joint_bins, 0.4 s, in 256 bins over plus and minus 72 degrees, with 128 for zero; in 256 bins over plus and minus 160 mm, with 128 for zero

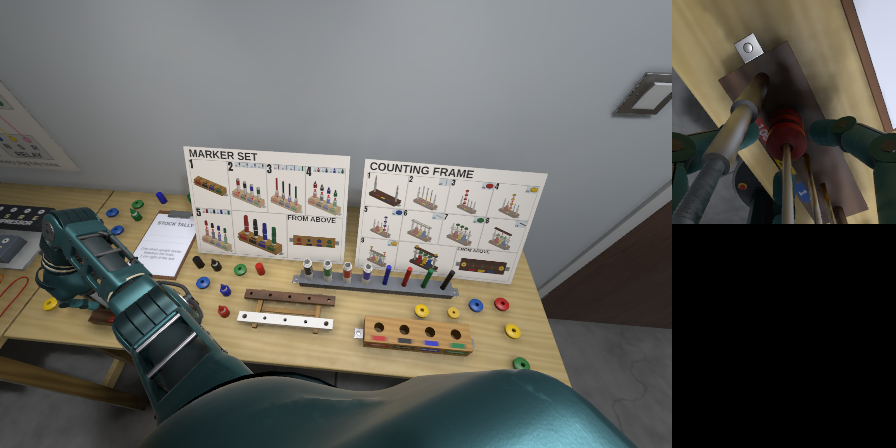R joints -16 53 48 36 -84 116, 625 229 863, 0 0 -100, -14 -99 0, 45, tips 0 -30 152, 27 15 152, -26 15 153. Torso joints 618. Base. Head -35 52. Camera 92 -43 1506, 50 -35 -79, -57 -82 0

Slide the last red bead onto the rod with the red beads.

128 136 146 128 107 144 77 128 128 128 128 128 128 128 128 128 128 128 128 128 128 128
